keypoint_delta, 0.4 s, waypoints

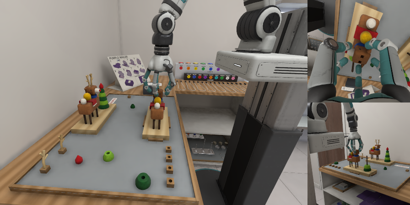R 30 190 593, -1 100 6, -77 -4 64, 63, tips 0 -38 146, 36 -13 146, 25 34 146, -23 31 146, -36 -12 146. Base. Camera 1249, 1 39 92, 100 -3 0

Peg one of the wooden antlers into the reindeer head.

R500493500503500497496500503t500497501i502500500m499499501r498503500l496500500 B500500500
